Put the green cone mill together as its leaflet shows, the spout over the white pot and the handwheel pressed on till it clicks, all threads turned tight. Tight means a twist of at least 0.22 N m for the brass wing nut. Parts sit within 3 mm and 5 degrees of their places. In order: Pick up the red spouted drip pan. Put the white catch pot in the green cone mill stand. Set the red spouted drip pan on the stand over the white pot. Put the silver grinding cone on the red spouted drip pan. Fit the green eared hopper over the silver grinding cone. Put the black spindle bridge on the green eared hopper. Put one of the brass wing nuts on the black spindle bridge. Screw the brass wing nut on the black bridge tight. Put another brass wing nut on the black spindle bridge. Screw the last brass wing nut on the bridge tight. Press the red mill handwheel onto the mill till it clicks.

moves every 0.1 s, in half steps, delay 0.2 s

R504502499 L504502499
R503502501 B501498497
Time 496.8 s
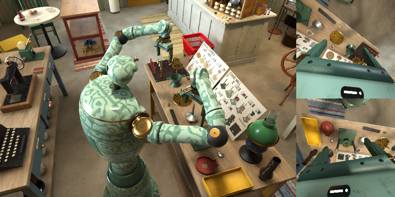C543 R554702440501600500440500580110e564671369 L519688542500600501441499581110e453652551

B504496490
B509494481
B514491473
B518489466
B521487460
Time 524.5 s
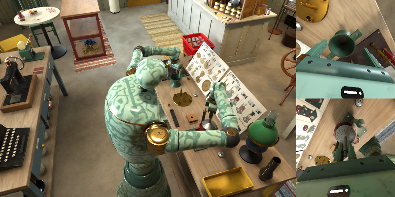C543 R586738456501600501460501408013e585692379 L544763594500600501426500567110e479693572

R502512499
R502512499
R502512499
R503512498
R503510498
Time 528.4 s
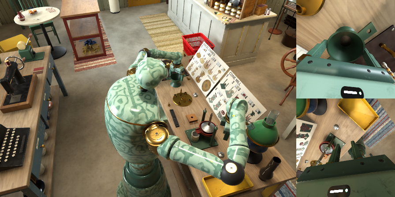C543 R592720400501600501460501409033e567682327 L550776598500600500426500567107e488697571

R515526388 L509394473500518500500
R516528389 L512386468500524500500
R515526395498500501500 L513388465498524501500
R511518429 L513390465498524501500
L514390467498524501500e488468500
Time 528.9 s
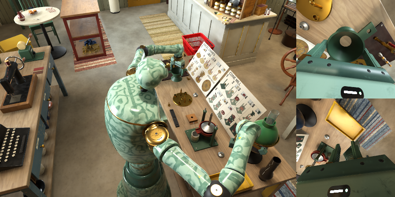C543 R595724374500600501460501409033e553685314 L551754594500600501433499574107e484692572

L514388467498524501500
L514388467500524500500
L515392457500526500500
L517398446500528500500
L522416428500528500500
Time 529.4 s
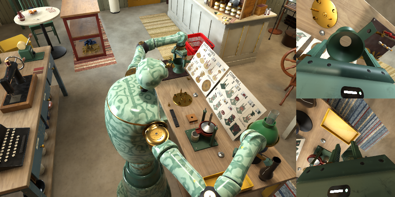C543 R596726366500600500460500409033e549687311 L553724586500600501452500588107e486682571

L528434412498530501500
L531458398498528501500
L534478392500526500500
L534492387500526500500
L534496387500526500500
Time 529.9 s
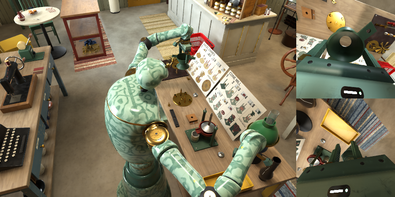C543 R596726366500600500459500409033e549687311 L558708568500600500474500596107e492675568

L534496387499524498500
L534496387497524499500
L531496387498524501500
L533498385500526500500
L534498387500526500500
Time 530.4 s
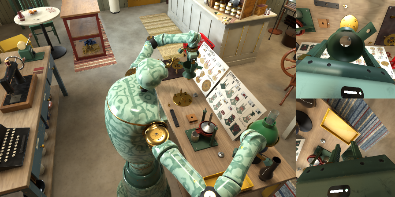C543 R596726366500600500459500409033e549687311 L566707536500600500498500600107e507670562

L534498387500524500500
L532496388500524500500
L532498388497524499500
L534498387497524499500
L534498387500524500500e547502455
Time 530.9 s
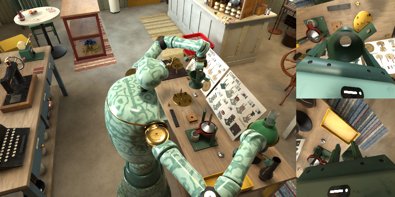C543 R596726365500600500459500409033e549687311 L572707511500600501518499598107e521666552

L534496387500524500500e543502453
L532498388499524498500
L532498388499524498500
L532500388500524500500
L535506389500526500500
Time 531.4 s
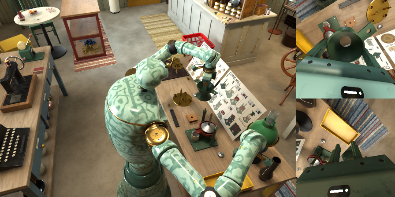C543 R596726365500600500459500409033e549686311 L580707482500600500539500592107e537665534

L532516395499528498500
L523550425499528498500
L513584461497526499500e517572511
L508598487498516501500
L507592496
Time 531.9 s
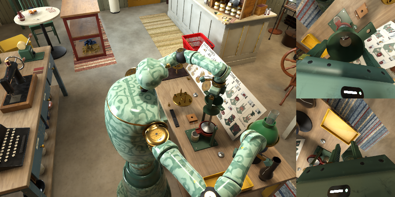C543 R596726365500600500459500409033e549686311 L586714456500600501561499579107e549674512

L504586495
L504582495
L503554498
L504522499
hold
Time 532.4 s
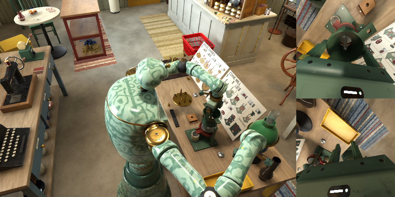C543 R596726365500600500459500409033e549686311 L586736455500600500565500576107e551687513

hold
hold
hold
hold
R504504499
hold
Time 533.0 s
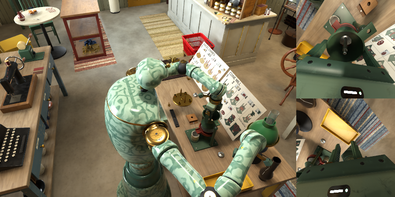C543 R596726366500600500459500409033e549686311 L586739455500600500565500576107e551689514

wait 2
L505500497500502500500
L507504496502502499500
L507508496502502499500
L506510494502502499500
L506510494
L505510497500502500500
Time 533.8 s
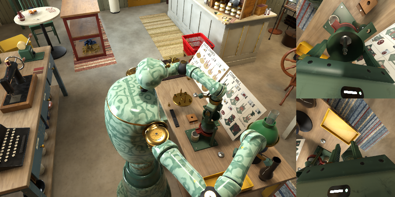C543 R596726366500600500459500409033e549686311 L587740455500600500566499575107e551690513

L504510499
L504510499
L505510497
L505510497
L505508497
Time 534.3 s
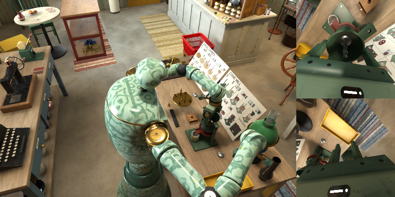C543 R596726366500600500459500409033e549686311 L587743455501600500567499574107e551692513

L504508499
L506510498
L505512497
L505510497
L503510498
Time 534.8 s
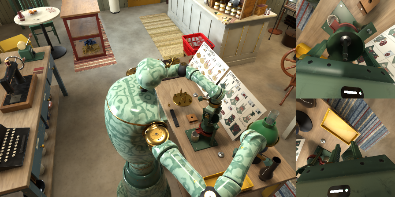C543 R596726366500600500459500409033e549686311 L587745455501600500567499575107e551694513

L504510499
L504510499
L506508498
hold
R505504497 L505500497
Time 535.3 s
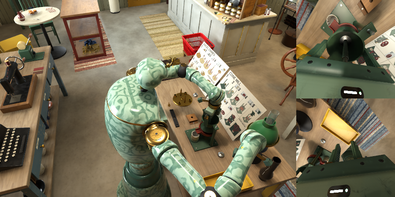C543 R596726366500600500459500409033e549686311 L587748455501600500567499574107e551695513

hold
hold
hold
hold
hold
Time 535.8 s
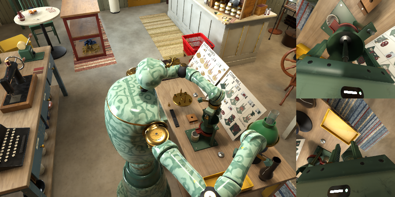C543 R596726365500600500459500409033e549687311 L587748455501600500567499574107e551695513

L506504498500500500510
hold
L503500501
L493488507
L487470513501502502500
L483442518501504502500
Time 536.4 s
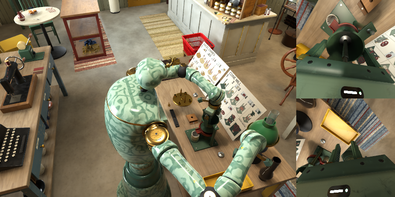C543 R596726365500600500459500409033e549687311 L587747455501600500567499574110e551694514

L478422521500510500500
L464418533500516500500
L450430547501520502460
L434458560499520503460
L423486569499520503460e439496607
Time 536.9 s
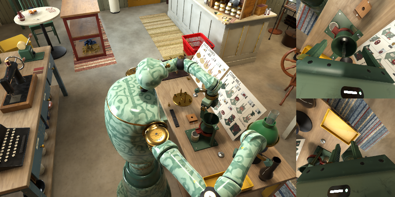C543 R596726365500600500459500409033e549687311 L580732461502600500572499570110e548684521

L419506574499522503466e429514611
L423524572502522503500e424524607
L428548566502522503500e426544591
L436570556502524503500e425560583
L450588545502524503500e430574568
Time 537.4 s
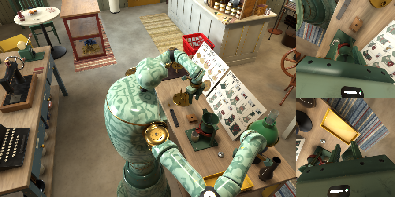C543 R596726365500600500459500409033e549686311 L560728479502600500584499555046e536682543

L461600535501522502500
L468606531501520502500
L469608530501520502500
L468608528501520502500
L468608528500520500500
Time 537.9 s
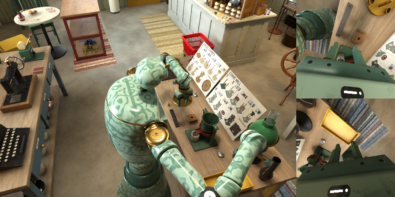C543 R596726365500600500459500409033e549686311 L546753492500600500594500535046e520705556

L470606527500520500500
L473592525500516500500
L485554514500510500500
L498520504
hold
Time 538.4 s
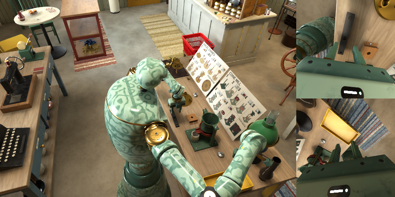C543 R596726365500600500459500409033e549686311 L538778499499600500598501519046e505720560

hold
hold
hold
L504500495
hold
hold
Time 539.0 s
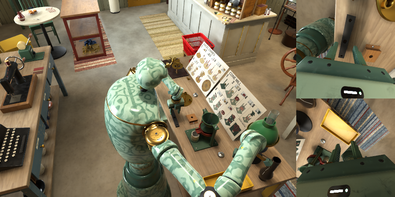C543 R596726365500600500459500409033e549686311 L538779499500600500598500518046e505720560

hold
L501538494
L500572493e460540497
L499572496
L502548499502500499500
L503524498
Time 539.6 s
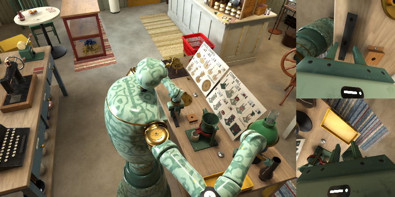C543 R596726365500600500459500409033e549687311 L538788498499600500598501518046e503727557

hold
L501504497
L502504499500500500460
L502502499500500500460
L503502498500500500473
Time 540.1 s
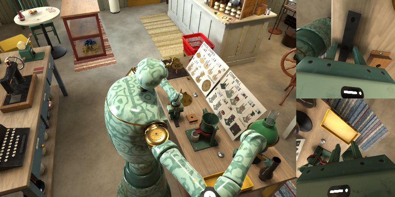C543 R596726365500600500459500409033e549687311 L538792498500600501598500518046e503728557

L503502498
L503498498
L507470496
L511436491
L520410482500498500500
L527396475
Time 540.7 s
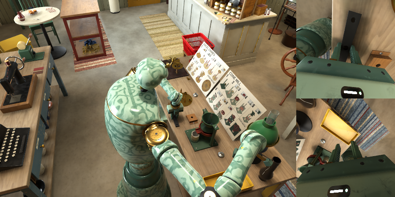C543 R596726365500600500459500409033e549687311 L538788498501600500598499518028e504725558

L534390471499498503500
L535390470499498503500
L534392471
L532392469500498500500
L532392469500496500500
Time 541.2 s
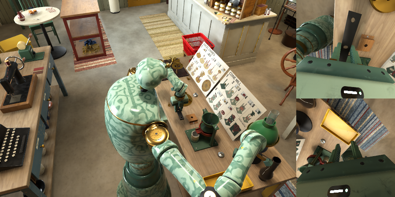C543 R596726365500600500459500409033e549687311 L544761492500600500598500520028e520708555

L534392471
L534392471e515422490
L539396468500498500500
L551412457
L565434443500498500500
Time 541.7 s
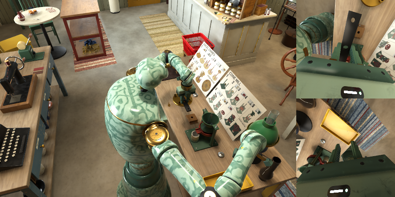C543 R596726365500600500459500409033e549686311 L551735486500600501598500522028e529690550

L579468431500498500500
L588494426
L589514425499498498500e540522440
L589524425499496498500
L588530426
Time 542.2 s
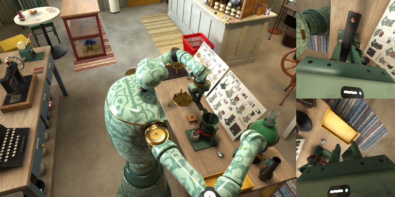C543 R596726365500600500459500409033e549686311 L567721472499600501597500523028e542679533

L581530430501498497500
L553520453
L524510482
hold
hold
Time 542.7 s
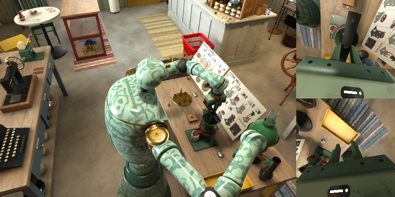C543 R597726365500600500459500409033e549687311 L587727454500600502597500525028e551685511

hold
hold
L507502496
L508502497
hold
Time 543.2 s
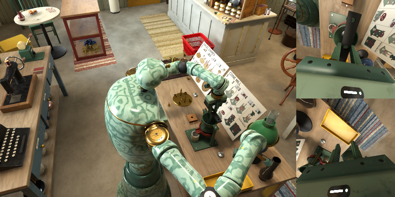C543 R596726365500600500459500409033e549687311 L587727454500600501597499525028e551685511

hold
hold
L504514499498500501500
L504526499
L504530499498500501500
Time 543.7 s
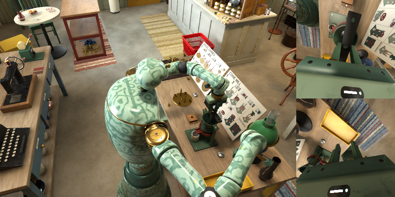C543 R596726365500600500459500409033e549687311 L587728454500600501597499525028e551685511

L506524498
hold
L505504497
hold
hold
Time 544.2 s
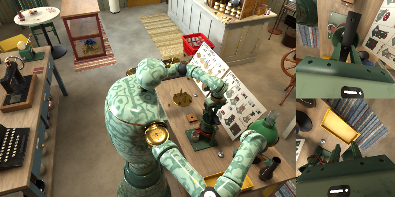C543 R596726365500600500459500409033e549687311 L587733455500600500597500525028e551690512

hold
hold
L503500498
hold
L504500499
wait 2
L505502497
L503506498
L503510498
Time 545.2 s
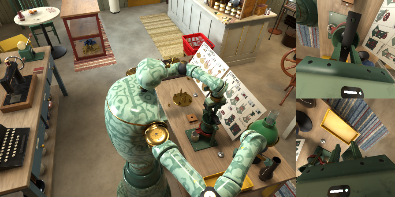C543 R596726365500600500459500409033e549687311 L587733455500600500597500525028e551690512

L504512499
L506512498
L506516498
R503504498 L503502498
L504500499
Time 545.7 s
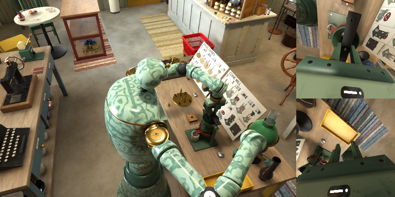C543 R596726365500600500459500409033e549687311 L587734455500600500597500525028e551691512

hold
R503502498
hold
L505502497
hold
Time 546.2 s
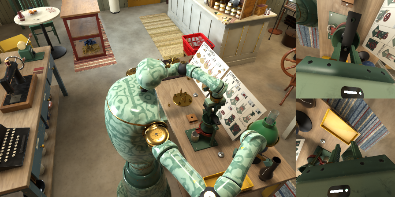C543 R596726365500600500459500409033e548687311 L587734455500600500597500525028e551690512

L504500495
hold
L507504496
L505510497
L505512497
L506512498
L506510498
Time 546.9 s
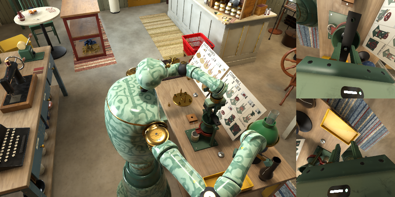C543 R596726365500600500459500409033e548687311 L587735455500600500597500525028e551691512

L505512497
L505512497
L506512498
L504512499
L503512498
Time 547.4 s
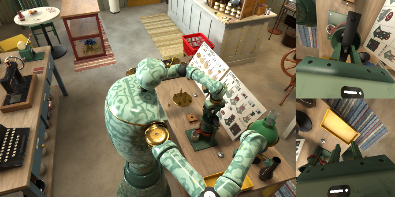C543 R596726365500600500459500409033e548687311 L587738454500600500597500525028e551693512

L505512497
L505512497
L506512498
L506512498
L504512499
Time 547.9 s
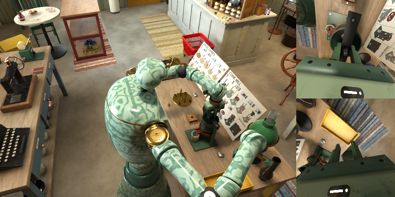C543 R596726365500600500459500409033e548687311 L587741454500600500597500525028e551695512

L503512498
L505512497
L505510497
hold
R505504497 L505502497
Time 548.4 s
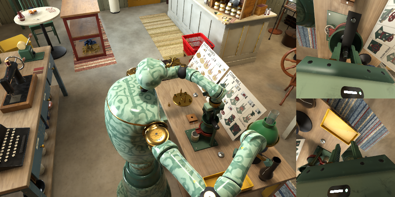C543 R596726365500600500459500409033e548687311 L587743455500600500597500525028e551697512

hold
hold
hold
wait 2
L506504498500500500514
hold
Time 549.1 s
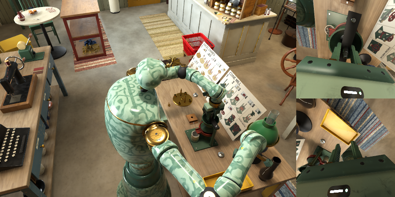C543 R596726365500600500459500409033e548687311 L587743455500600500597500525028e551697512

hold
hold
L503498498
L503482498
L504462499
L505434508501502502500
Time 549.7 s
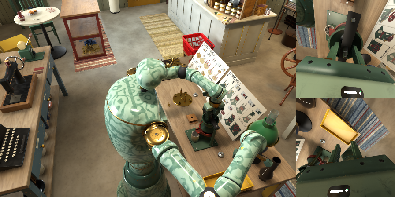C543 R596726365500600500459500409033e548687311 L587743455500600500597500525042e551696512

L505418526501504502500
L502432558504510502500
L498458588507514503512
L497476605508516502500
L496486610508516502500e453498600
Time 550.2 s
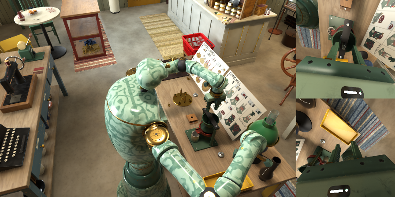C543 R596726365500600500459500409033e548687311 L586726463500600502598500521042e549683520

L496494610508516502500
L496500610508516502500
L497504612510518501500
L497504612510518501500
L497504612508516502500
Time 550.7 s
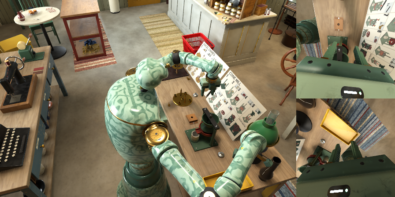C543 R596726365500600500459500409033e548687311 L584722489500600508600499508054e541683535

L496504610507516500500
L496504610509516499500
L494502611510516501500
L496502610510516501500
L496504610509516499500
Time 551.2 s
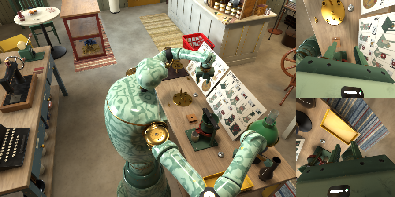C543 R596726365500600500459500409033e548687311 L583722519502599515600499492054e529686551

L496510610509516499500
L496520608509516499500
L499536604509516499500
L497550598509518499500
L497564590508518497500
